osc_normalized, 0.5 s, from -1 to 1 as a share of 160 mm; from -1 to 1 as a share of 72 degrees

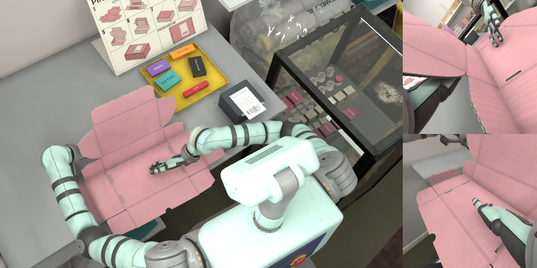R 351 61 878, -55 37 -75, 81 45 -38, 25, tips 46 87 62, 22 117 85, 9 132 78. L 556 236 876, 7 -17 -98, -25 95 -19, 23, tips 45 -88 62, 23 -121 81, 4 -127 88. Base. Camera -184 379 2340, 39 -30 -87, -50 -86 7

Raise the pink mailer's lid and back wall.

[-0.002, 0.001, 0.001, 0.000, 0.000, 0.000, 0.74, 0.000, 0.000, 0.000, 0.000, 0.000, 0.000, -0.033, -0.016, 0.020, -0.368, -0.020, 0.018, 0.034, -0.060, -0.042, 0.38, 0.013, 0.008, -0.002, 0.000, 0.000, 0.000, 0.000, 0.000, 0.000, 0.000, 0.000, 0.000]
